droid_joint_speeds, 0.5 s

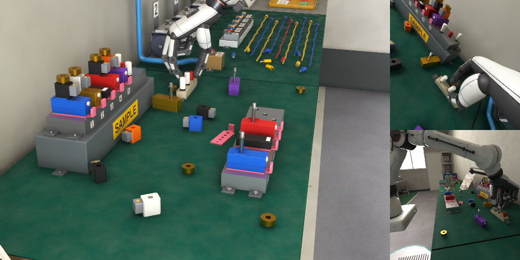R joints 25 36 77 24 55 -85, 748 -191 59, 0 0 -100, 91 40 0, 28, tips 21 42 176, 33 91 178, 9 91 177, -14 57 94, -31 55 85. Torso joints 396. Base. Camera 350 1157 517, 24 -88 -41, -96 -27 2

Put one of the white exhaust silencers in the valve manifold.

[0.00, 0.00, 0.00, 0.00, 0.00, 0.00, 0.86, 0.000, 0.010, -0.001, 0.000, -0.010, 0.000, 0.000, -0.008, 0.000, 0.000, 0.000, 0.000, 0.000, 0.000, 0.000, 0.000, 0.000, 0.000, 0.000]
